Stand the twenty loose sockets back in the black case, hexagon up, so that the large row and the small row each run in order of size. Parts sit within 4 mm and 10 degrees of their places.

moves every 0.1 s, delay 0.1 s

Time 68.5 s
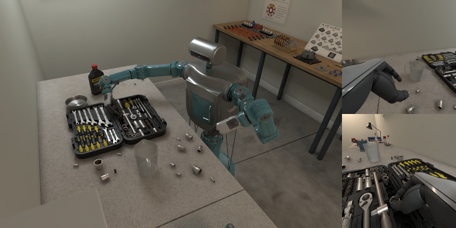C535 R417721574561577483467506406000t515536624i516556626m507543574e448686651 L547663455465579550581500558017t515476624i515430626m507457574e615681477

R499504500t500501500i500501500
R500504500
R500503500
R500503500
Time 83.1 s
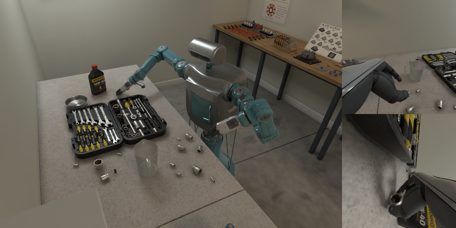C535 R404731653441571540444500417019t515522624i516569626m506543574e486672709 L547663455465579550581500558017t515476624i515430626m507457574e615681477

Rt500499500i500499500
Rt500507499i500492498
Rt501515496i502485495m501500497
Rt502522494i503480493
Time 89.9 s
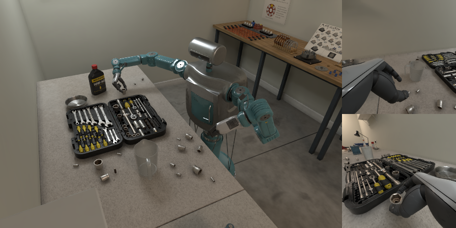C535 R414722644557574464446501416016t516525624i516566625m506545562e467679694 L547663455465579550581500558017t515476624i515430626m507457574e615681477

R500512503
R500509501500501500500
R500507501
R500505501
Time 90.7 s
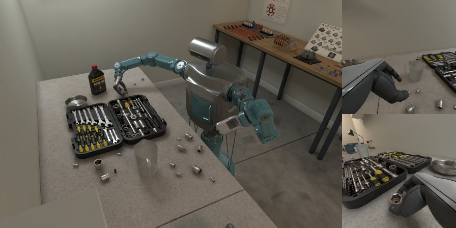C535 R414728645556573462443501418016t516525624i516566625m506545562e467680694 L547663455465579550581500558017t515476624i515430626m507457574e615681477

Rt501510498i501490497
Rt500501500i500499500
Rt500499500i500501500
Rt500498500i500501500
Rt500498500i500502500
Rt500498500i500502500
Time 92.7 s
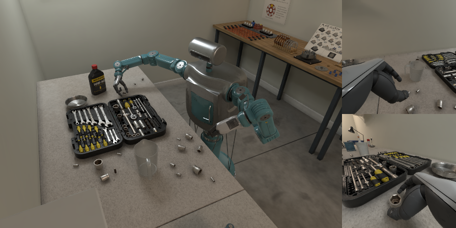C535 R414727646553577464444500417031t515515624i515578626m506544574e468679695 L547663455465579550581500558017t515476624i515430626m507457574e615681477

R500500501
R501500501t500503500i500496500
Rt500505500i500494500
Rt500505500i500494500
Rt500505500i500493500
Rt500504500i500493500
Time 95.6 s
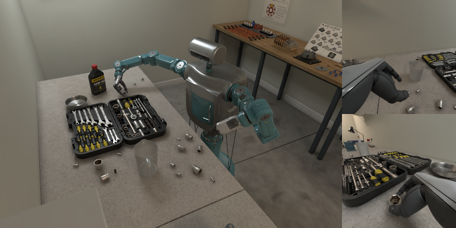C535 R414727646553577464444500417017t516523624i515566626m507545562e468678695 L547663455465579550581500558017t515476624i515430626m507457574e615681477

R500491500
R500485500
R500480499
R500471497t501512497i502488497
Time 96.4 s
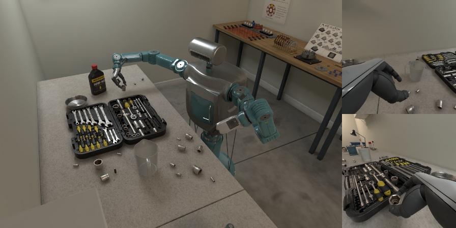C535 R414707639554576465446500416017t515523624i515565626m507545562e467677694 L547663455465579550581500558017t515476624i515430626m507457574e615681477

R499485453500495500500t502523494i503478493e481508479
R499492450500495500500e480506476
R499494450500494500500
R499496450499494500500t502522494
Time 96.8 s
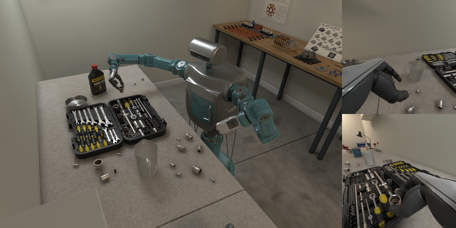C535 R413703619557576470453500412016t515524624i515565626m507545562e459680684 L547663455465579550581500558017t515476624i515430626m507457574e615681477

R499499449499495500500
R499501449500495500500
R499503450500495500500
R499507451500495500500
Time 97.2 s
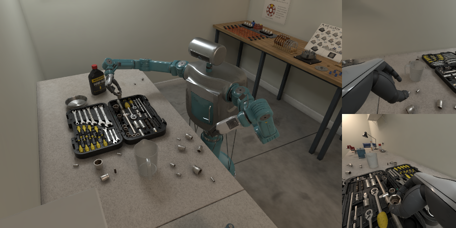C535 R413703598559576474460500408016t515524624i515565626m507545562e452683669 L547663455465579550581500558017t515476624i515430626m507457574e615681477

R499511454500495500500
R500515463500496500500
R500518475499497501500
R500518486
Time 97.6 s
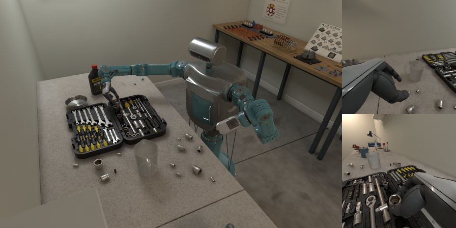C535 R413709582561576478466500406016t515524624i515565626m507545562e449686655 L547663455465579550581500558017t515476624i515430626m507457574e615681477

R500516493
R500513496500500500500e500503498
R499510497e500500498
R500506499
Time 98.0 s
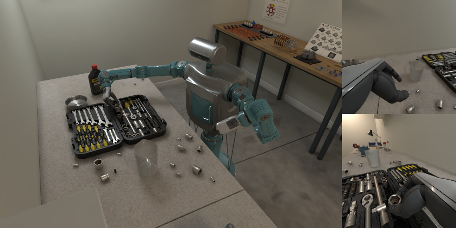C535 R413715580561576478466499406016t515524624i515565626m507545562e449687653 L547663455465579550581500558017t515476624i515430626m507457574e615681477

hold
R500500500
hold
hold
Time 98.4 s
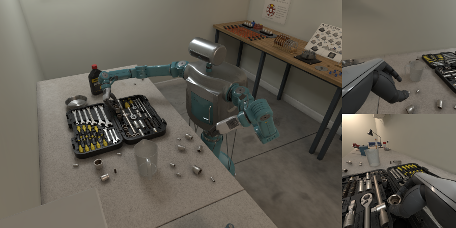C535 R413715580561576478466499406016t515524624i515565626m507545562e449687653 L547663455465579550581500558017t515476624i515430626m507457574e615681477

R500500501
R500502501
R500505500
R500506500
R500505500
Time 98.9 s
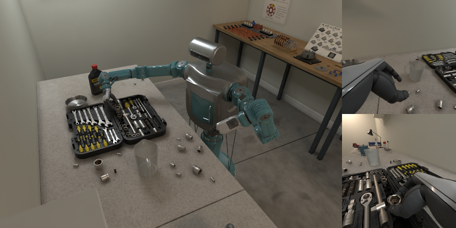C535 R413717580561576478466499406016t515524624i515565626m507545562e449688654 L547663455465579550581500558017t515476624i515430626m507457574e615681477

R500504500500499500500
R500505500
R500506500
R500505500
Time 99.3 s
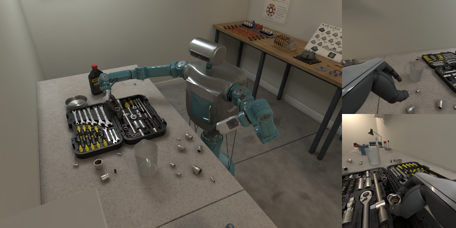C535 R413719580561576478467499406016t515524624i515565626m507545562e449689653 L547663455465579550581500558017t515476624i515430626m507457574e615681477

R500504500
R500504500
R500504500
R500503500
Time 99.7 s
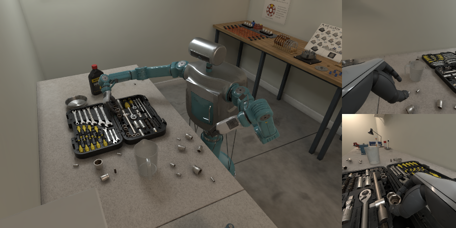C535 R413721580561576478467499406016t515524624i515565626m507545562e449690653 L547663455465579550581500558017t515476624i515430626m507457574e615681477

R500502500
R500502500
R500502500
R500502500
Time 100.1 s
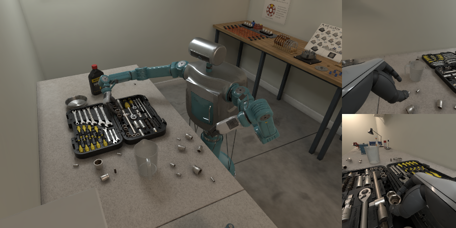C535 R413722580561576478467499406016t515524624i515565626m507545562e449690653 L547663455465579550581500558017t515476624i515430626m507457574e615681477

hold
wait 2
R500500500t502514497i502487496
Rt500502500i500498500
Rt500499500i500501500
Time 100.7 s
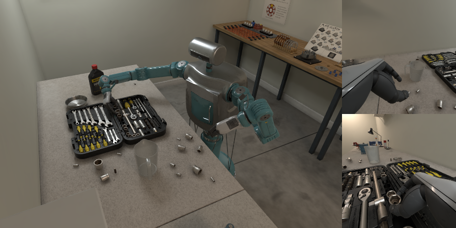C535 R413723580561576478467499406017t515523625i515566626m507545562e449691653 L547663455465579550581500558017t515476624i515430626m507457574e615681477

Rt500499500i500501500
Rt500498500i500502500
Rt500498500i500502500
Rt500499500i500504500m500499505
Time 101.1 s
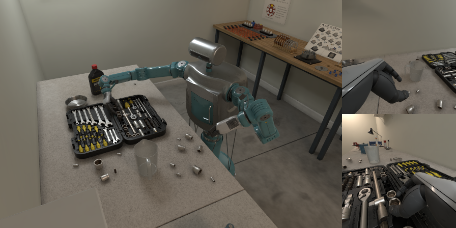C535 R413723580561576478467499406020t515521625i515568626m507545562e449691653 L547663455465579550581500558017t515476624i515430626m507457574e615681477

Rt500502500m500498507
Rm500498508
Ri500500499m499499507
Rm499500505
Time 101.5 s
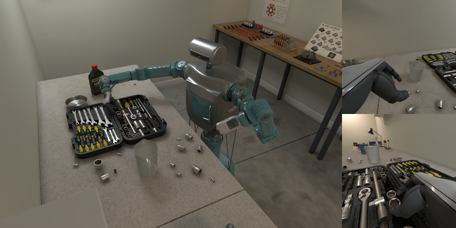C535 R413723580561576478467499406019t515523625i515571626m507543570e449691653 L547663455465579550581500558017t515476624i515430626m507457574e615681477

Rm500501503
Rm500501502
hold
hold
R500491500
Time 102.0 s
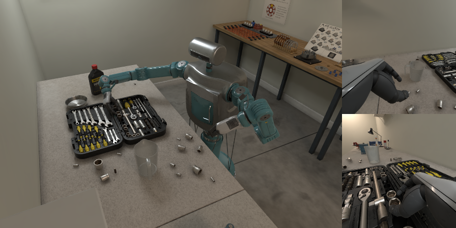C535 R413723580561576478467499406019t515523625i515571625m506543574e449691653 L547663455465579550581500558017t515476624i515430626m507457574e615681477

R500481500
R500476500
R500477500
R500485500
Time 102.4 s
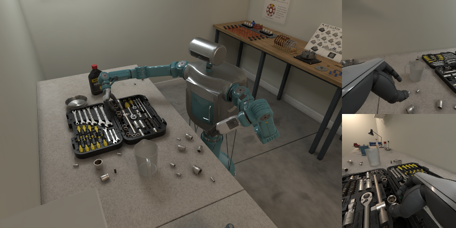C535 R413714580561576478467499406019t515523625i515571625m506543574e448687653 L547663455465579550581500558017t515476624i515430626m507457574e615681477

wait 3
R500500500t500499500i500501501
Rt500492501i500510502
Rt500479501i500522501
Rt500470499i500529498
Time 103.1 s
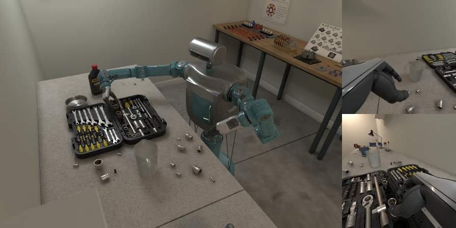C535 R413713580561576478467499406025t515519625i515576627m506543574e448687653 L547663455465579550581500558017t515476624i515430626m507457574e615681477

Rt500472498i500525497
Ri501515497
hold
hold
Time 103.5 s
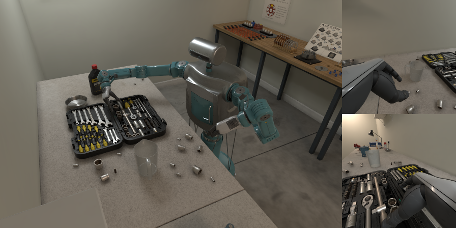C535 R413713580561576478467499406070t515489623i515605624m506544574e448687653 L547663455465579550581500558017t515476624i515430626m507457574e615681477

hold
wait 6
R501500493501500503500t500505501i499494501
R503500485502500507500t500511501i499487502
R505500476503500510500t500515501i499483497
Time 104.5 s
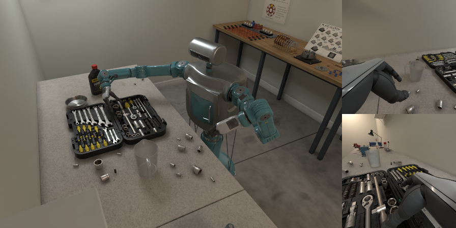C535 R413713578559578479467499406067t515491624i515602624m506544574e448687652 L547663455465579550581500558017t515476624i515430626m507457574e615681477

R506501471504500513500t500513497i500486493
R507501466505500516500t500511492i500488487
R508501463505500517500t501513483i502489485e498491488
R509501461505500518500i502489489
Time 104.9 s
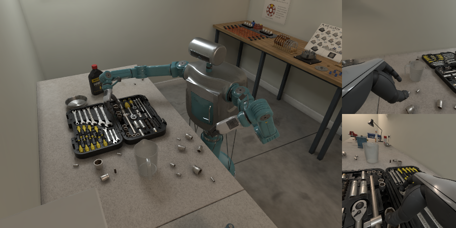C535 R415713566542589484467498406040t515508620i515582616m506544574e448684648 L547663455465579550581500558017t515476624i515430626m507457574e615681477

R509502461505499518500t501510489i502490495
R508502461505499518500t501511495i501491499
R508502461504500518500t501510498i500495500
R509502461504500519500t501509500i501495500
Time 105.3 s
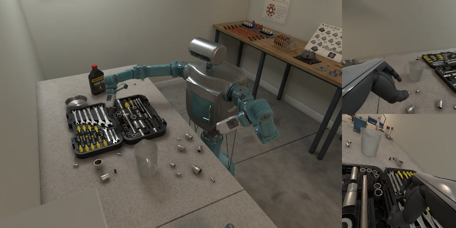C535 R418715550518598491469497405021t517521607i517570608m506544574e447682639 L547663455465579550581500558017t515476624i515430626m507457574e615681477

R509502461505499519500t499498500i500499500
R508502461505499518500t500500499i501495498m500500498
R508503461504499518500t500498500i500498500m500500501
R508503461504499519500t501503500m500500501e508492466
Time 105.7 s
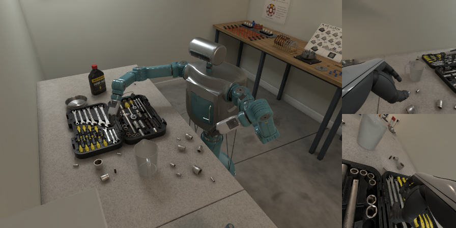C535 R421715533491600497471495404016t517524606i518566607m506544573e449679625 L547663455465579550581500558017t515476624i515430626m507457574e615681477

R508503462504499519500t500504500e510491464
R509503461504499519500t500503499i500497499m500500499
R509503461504499518500t500501500i499500500m500501500
R508504461505499518500t500502499i500498499m500500499
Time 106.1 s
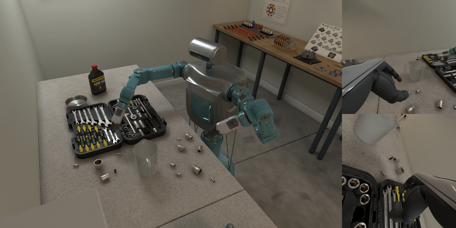C535 R424717517465594503475493404011t517528606i518565607m506543574e455676609 L547663455465579550581500558017t515476624i515430626m507457574e615681477

R507504462504499518500t500501501i500501501m500500501
R508504464504498518500
R507504467504498517500
R506503472503499514500
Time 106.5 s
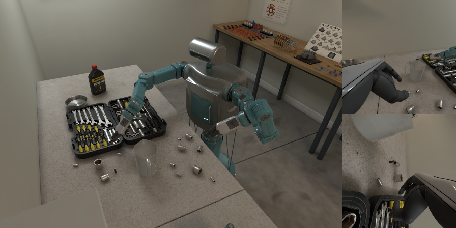C535 R426718502442581507478493403011t517529607i518565608m506543574e466677592 L547663455465579550581500558017t515476624i515430626m507457574e615681477

R504503478502499511500
R503502484501499508500
R502502488501499506500
R502501493
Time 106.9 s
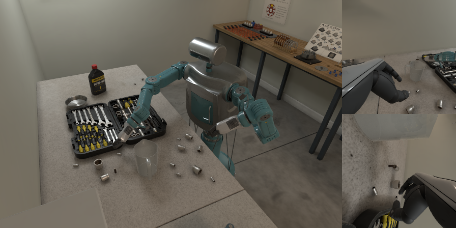C535 R428718493431572509480493402011t517529607i518565608m506543574e476679583 L547663455465579550581500558017t515476624i515430626m507457574e615681477

hold
hold
hold
hold
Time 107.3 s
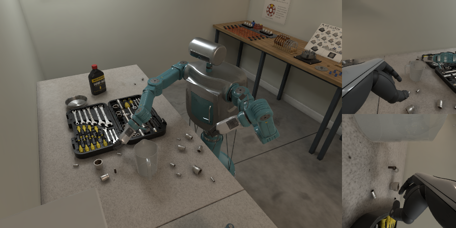C535 R428719492430571509481493402011t517529607i518565608m506543574e476679583 L547663455465579550581500558017t515476624i515430626m507457574e615681477

R501508501
R502517502
R503524503
R504526502
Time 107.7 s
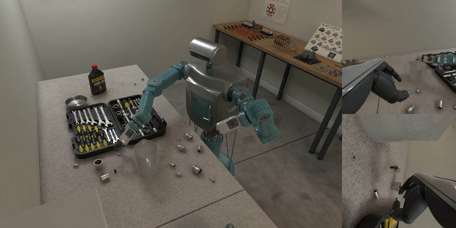C535 R429723493430571509481493402011t517529607i518565608m506543574e476682584 L547663455465579550581500558017t515476624i515430626m507457574e615681477

R503523501
R502519501500499500500
R500514501
R500511500
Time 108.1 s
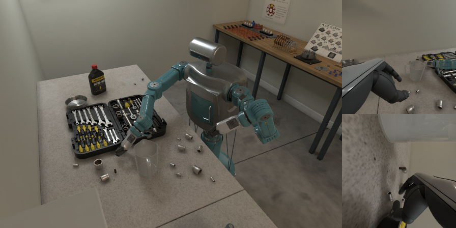C535 R430732493430571508482493402011t517529607i518565608m506543574e476687584 L547663455465579550581500558017t515476624i515430626m507457574e615681477

R500507499
R500506500
R500505500
R500504500
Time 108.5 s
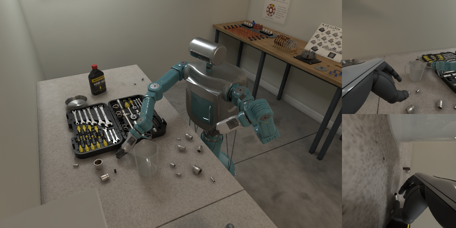C535 R430735493430571508482493402011t517529607i518565608m506543574e477688583 L547663455465579550581500558017t515476624i515430626m507457574e615681477

R500502500
hold
Rt501505500i501495500
hold
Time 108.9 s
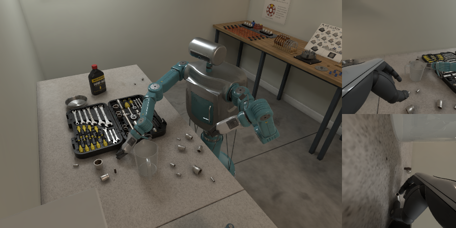C535 R430736493430571508482493402010t517529606i518565608m506543574e477688583 L547663455465579550581500558017t515476624i515430626m507457574e615681477

Ri500495500
Ri500495500
Ri500495500
Rt501502500i501494500
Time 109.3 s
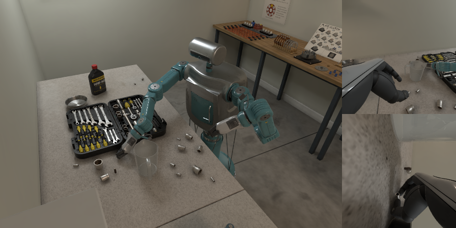C535 R430736493430571508482493402002t517533606i518558608m506543574e477688583 L547663455465579550581500558017t515476624i515430626m507457574e615681477

Rt501503500i501494500
Rt500499500i500499499
Rt500501499i500498498m500500497
hold
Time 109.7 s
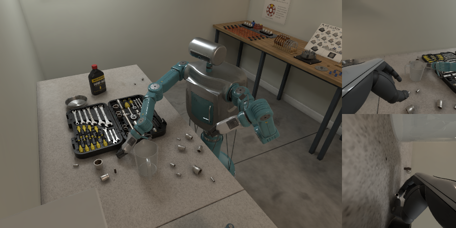C535 R430736493430571508482493402001t517533606i519556608m506544574e477688583 L547663455465579550581500558017t515476624i515430626m507457574e615681477

Rt501503499i501497499m500500497
Rm500500497
Rm500500497
hold
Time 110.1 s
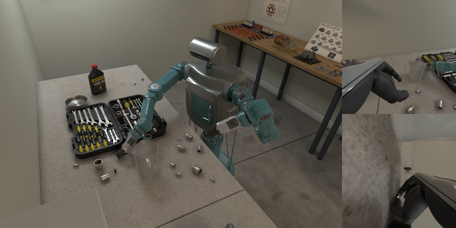C535 R430736493430571508482493402001t517534606i519556608m506544569e477688583 L547663455465579550581500558017t515476624i515430626m507457574e615681477

hold
R500500500
R500498500
R500495500m500500499
R500492500
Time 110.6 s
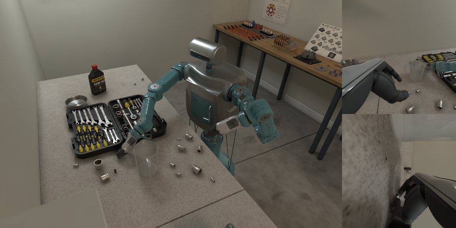C535 R430735493430571508482493402001t518534606i519556609m506544569e477688584 L547663455465579550581500558017t515476624i515430626m507457574e615681477

R500490500
R500487500i500497498
R500480501
R500473503500501500500
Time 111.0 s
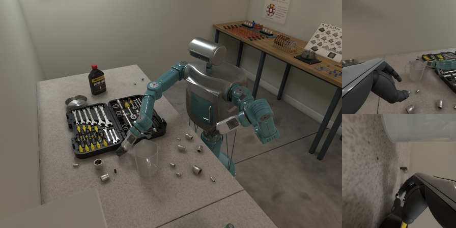C535 R430729493430571508482493402001t518534606i519556608m506544568e475685584 L547663455465579550581500558017t515476624i515430626m507457574e615681477

R500465512500503498500
R500462523499506495500
R499470538498509492500
R498483548497511490500
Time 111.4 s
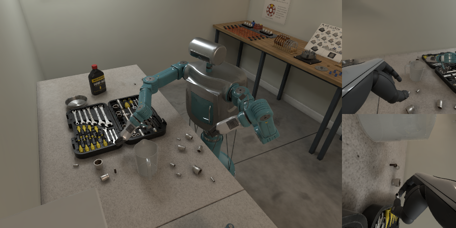C535 R430715503435575512474493404001t518534607i519556608m506544568e466678593 L547663455464579550581500558017t515476624i515430626m507457574e615681477

R498493554496512489500
R498497555496512489500e473496544
R498498555496512489500
R498498555496513489500
